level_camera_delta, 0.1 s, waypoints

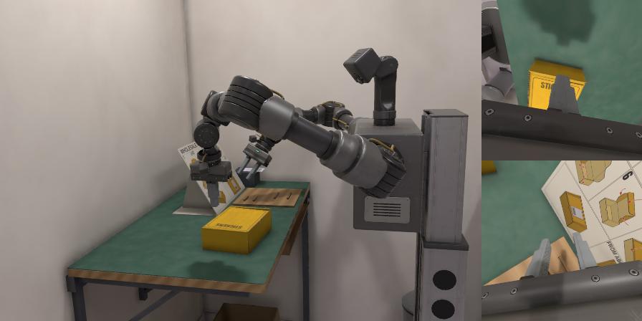R -2 418 1808, -59 77 -23, -74 -40 54, 36. L -92 373 1266, 5 99 11, -93 0 36, 0. Base. Camera 553, -1 20 98, 100 4 0

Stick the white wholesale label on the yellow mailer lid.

R524497600529510512500 L496497491499500500501 B500500500
